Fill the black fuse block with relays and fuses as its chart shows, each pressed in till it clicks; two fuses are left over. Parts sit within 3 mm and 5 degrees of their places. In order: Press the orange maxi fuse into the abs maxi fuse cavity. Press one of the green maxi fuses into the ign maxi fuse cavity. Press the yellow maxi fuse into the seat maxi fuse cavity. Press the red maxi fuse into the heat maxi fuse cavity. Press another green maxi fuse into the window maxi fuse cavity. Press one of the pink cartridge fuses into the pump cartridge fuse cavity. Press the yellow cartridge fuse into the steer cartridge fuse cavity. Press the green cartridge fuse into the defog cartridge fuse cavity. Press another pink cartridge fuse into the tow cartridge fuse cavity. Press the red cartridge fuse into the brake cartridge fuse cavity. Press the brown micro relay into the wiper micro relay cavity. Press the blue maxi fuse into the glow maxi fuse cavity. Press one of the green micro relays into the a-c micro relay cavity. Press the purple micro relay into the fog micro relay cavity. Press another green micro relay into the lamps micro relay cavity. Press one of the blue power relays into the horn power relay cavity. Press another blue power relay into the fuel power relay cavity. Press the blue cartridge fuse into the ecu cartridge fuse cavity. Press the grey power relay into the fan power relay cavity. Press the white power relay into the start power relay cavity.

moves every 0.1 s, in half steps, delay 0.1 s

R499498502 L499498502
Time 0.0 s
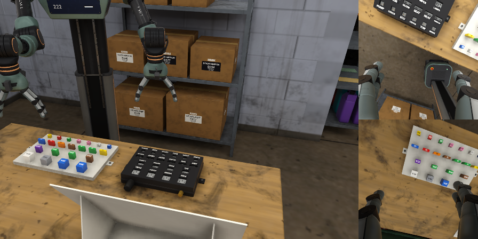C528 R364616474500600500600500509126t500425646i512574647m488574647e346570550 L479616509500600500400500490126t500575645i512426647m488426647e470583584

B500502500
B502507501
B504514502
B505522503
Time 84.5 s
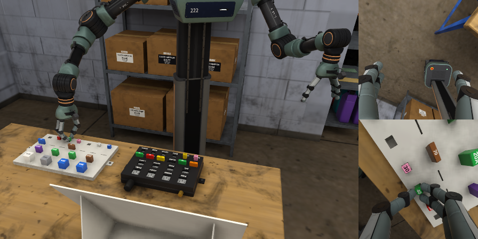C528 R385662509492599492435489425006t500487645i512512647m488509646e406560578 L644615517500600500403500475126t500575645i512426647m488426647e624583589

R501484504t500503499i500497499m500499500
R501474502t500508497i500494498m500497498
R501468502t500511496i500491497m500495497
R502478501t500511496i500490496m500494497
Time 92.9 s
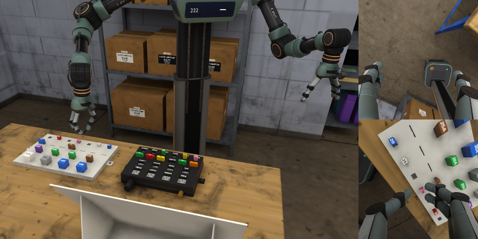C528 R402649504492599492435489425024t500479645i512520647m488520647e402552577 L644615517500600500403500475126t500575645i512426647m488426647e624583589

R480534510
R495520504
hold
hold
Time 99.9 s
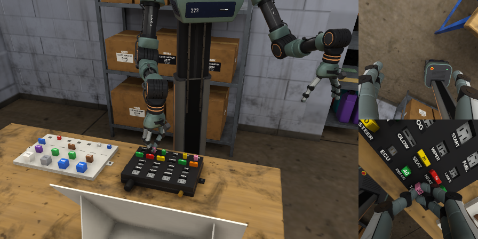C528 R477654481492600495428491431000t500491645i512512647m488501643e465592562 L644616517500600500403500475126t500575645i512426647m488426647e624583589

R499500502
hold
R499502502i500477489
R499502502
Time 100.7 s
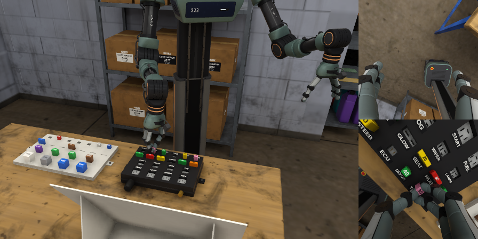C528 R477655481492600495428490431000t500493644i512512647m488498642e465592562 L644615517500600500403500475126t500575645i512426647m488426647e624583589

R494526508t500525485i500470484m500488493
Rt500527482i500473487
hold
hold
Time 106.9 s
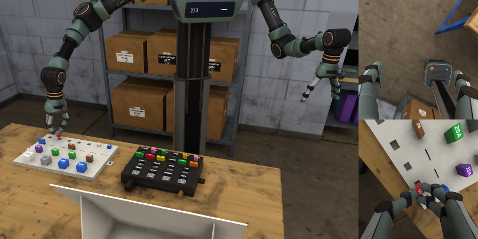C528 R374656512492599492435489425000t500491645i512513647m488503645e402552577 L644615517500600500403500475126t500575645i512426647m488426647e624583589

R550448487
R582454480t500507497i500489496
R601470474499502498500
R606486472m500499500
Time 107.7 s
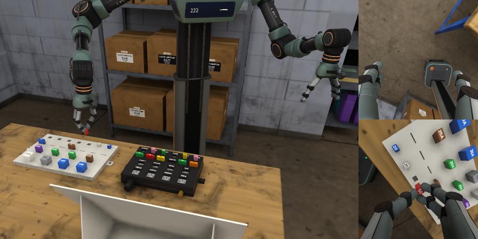C528 R410645501492599492434489426000t500491645i512513647m488504645e401550576 L644615517500600500403500475126t500575645i512426647m488426647e624583589

R606498470500502500500
R606498470500502500500
R610498469500502500500
R608498470500502500500
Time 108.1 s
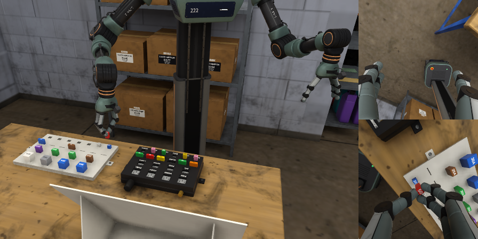C528 R433645494492599493432489427000t500491645i512513647m488504644e416572575 L644615517500600500403500475126t500575645i512426647m488426647e624583589

R606498470500502500500
R606500470
R596508473
R581518478
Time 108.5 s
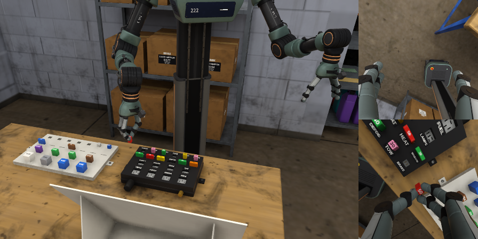C528 R456646487492599493431489428000t500491645i512513647m488504644e440587569 L644615517500600500403500475126t500575645i512426647m488426647e624583589

R556524485
R529526493
R508516500
R501504502
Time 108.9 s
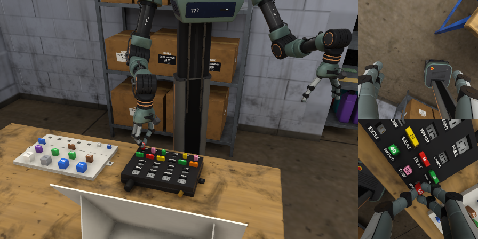C528 R467651484492599493431490428000t500491645i512513647m488504644e454592566 L644616517500600500403500475126t500575645i512426647m488426647e624583589

hold
hold
hold
hold
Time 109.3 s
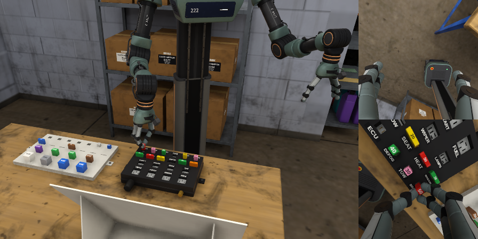C528 R467651484492599493431489428000t500491645i512513647m488504644e455592566 L644615517500600500403500475126t500575645i512426647m488426647e624583589

hold
R496498501t500506497i500488495m500501501
hold
hold
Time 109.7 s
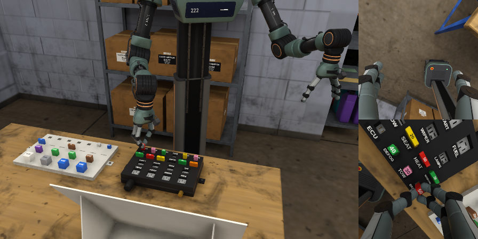C528 R467651483492599493431489428000t500491645i512513647m488504645e455592566 L644615517500600500403500475126t500575645i512426647m488426647e624583589

hold
R501502504498504501500
R501504504498508501500
R499504504498506501500
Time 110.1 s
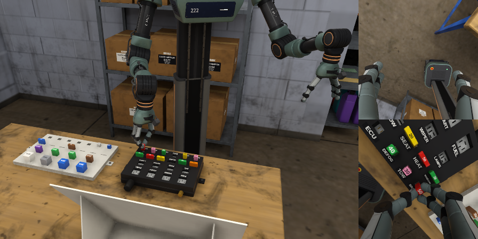C528 R467652484492599492430489430000t500491645i512512647m488505645e455592566 L644615517500600500403500475126t500575645i512426647m488426647e624583589

R499504502
R499504502
R501504502
hold
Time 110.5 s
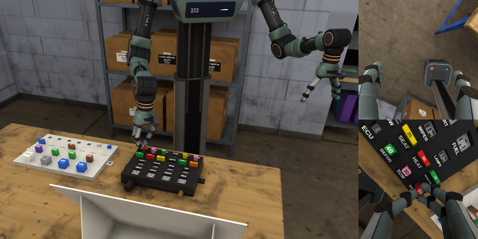C528 R467653484491599492429488431000t500491645i512512647m488505645e455592566 L644615517500600500403500475126t500575645i512426647m488426647e624583589

hold
hold
R501500502t500508497i500487495m500497499
Rt500515493i500482492m500492496
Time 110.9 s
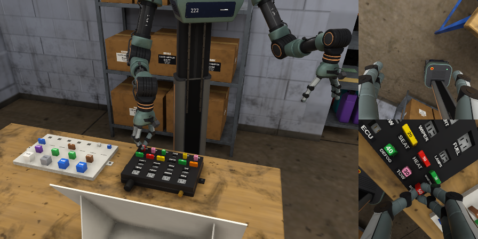C528 R467653484491599492429488431000t500491645i512512647m488505645e455592567 L644615517500600500403500475126t500575645i512426647m488426647e624583589

R501500502t500520489i500478489m500489494
R499500502i500477489m500491495
R499500502t500519490m500490495
R499502502
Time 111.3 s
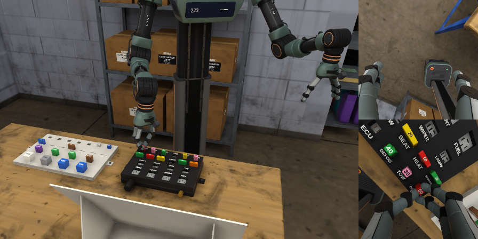C528 R467654484491599492429488431000t500493644i512512647m488500643e456592566 L644615517500600500403500475126t500575645i512426647m488426647e624583589

Rt500518490
R499502502
R499508502
R497516505t500520489i500475488m500492495
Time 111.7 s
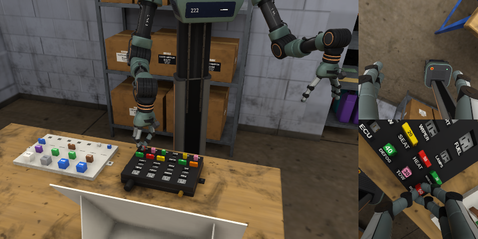C528 R467654484491599492429488431000t500493644i512512647m488499643e456592567 L644615517500600500403500475126t500575645i512426647m488426647e624583589

R496520507t500522487i500473486m500489494
R496524507t500524485i500471484m500487492
R493524506t500525485i500469484
Rt500526483i500472487m500487492
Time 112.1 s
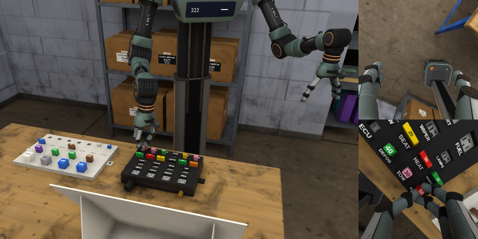C528 R467655484491599490429487431000t500494643i512513646m488498642e456592567 L644616517500600500403500475126t500575645i512426647m488426647e624583589

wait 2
R495508504t500514493i500485494m500493496
R497498503t500499500i500499500m500499500
R496496501t500498500i500501500m500501500
R496492501t500498500i500502500m500503500
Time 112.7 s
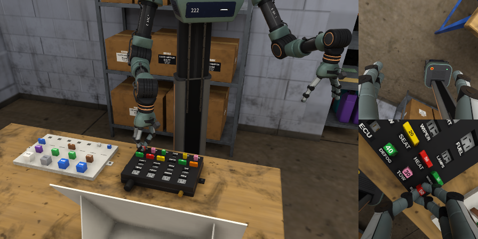C528 R467655484491599491429488431000t500493643i512514647m488499642e456592567 L644616517500600500403500475126t500575645i512426647m488426647e624583589

R494478502500494500500t500498500i500503500m500504500
R485466498502488499500t500493500i500507499m500513502
R458466492502482499500t500487501i500508499m500518503
R431470485502480499500i500505499m500517503
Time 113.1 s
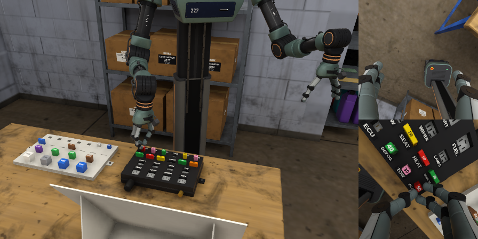C528 R466651484492599492432489428005t500489644i512518647m488504643e453592566 L644615517500600500403500475126t500575645i512426647m488426647e624583589

R413482482501478498500t500493501i500502500m500512502
R406490478501478498500t500497501
R402496479502476499500
R404498481502476499500
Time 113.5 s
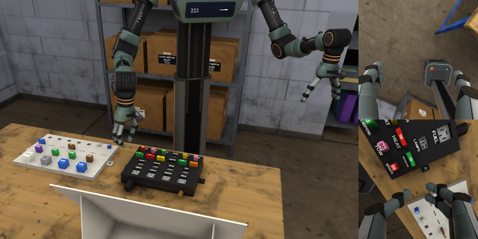C528 R448647479494600492444490417027t500477645i512523646m488521646e439585563 L644615517500600500403500475126t500575645i512426647m488426647e624583589

R406498480502476499500m500501501
R406502478502476499500
R417514481499478498500
R433524487499480498500
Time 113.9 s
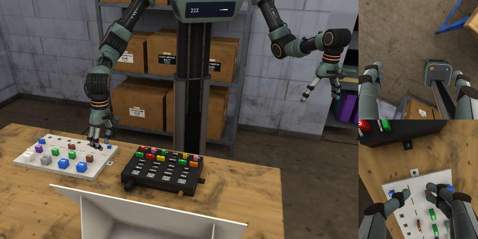C528 R427648474496600493460492408029t500477646i512523646m488522647e430577557 L644615517500600500403500475126t500575645i512426647m488426647e624583589

R458526494500482500500
R480524498501486502500
R494514502501492502500
hold
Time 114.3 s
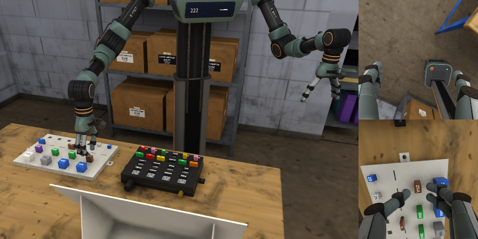C528 R417653472498600494473493404029t500477646i512523646m488522647e430575552 L644615517500600500403500475126t500575645i512426647m488426647e624583589

hold
hold
R499514502t500504500i500496500m500495500
R499528502t500505500i500495500m500494500
